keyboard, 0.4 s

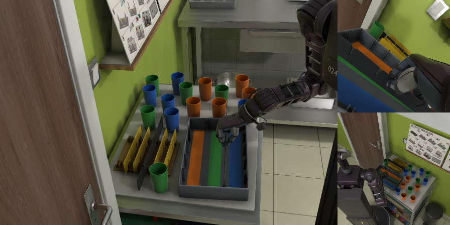R 126 843 994, -16 99 -2, -98 -15 14, 0, tips 13 31 103, 19 41 104, 5 41 104, -8 32 49, -18 34 44. Base. Camera 934, -4 58 81, 100 7 0

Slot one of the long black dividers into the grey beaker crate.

> f21 s1 i1
